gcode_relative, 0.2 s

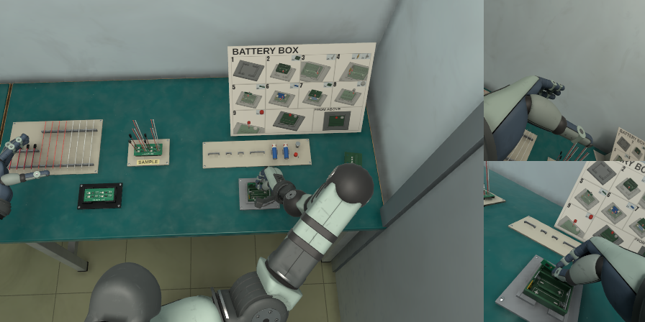R 417 -353 49, 22 41 -89, 94 -34 7, 0, tips 13 33 105, 13 47 106, 5 37 57, -8 35 50. L 525 148 388, 29 -95 -9, -95 -28 -13, 81, tips 13 10 103, 18 -89 104, 3 -89 105, -11 -90 102. Base. Camera -4 -146 1279, 38 -14 -92, -33 -94 0

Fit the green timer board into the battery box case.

T1 G91 G1 X-0.2 Y0.5 Z-0.7
T1 M100 (thumb) -0.9 -2.0 0.2
T1 M100 (index) -1.0 2.0 0.1
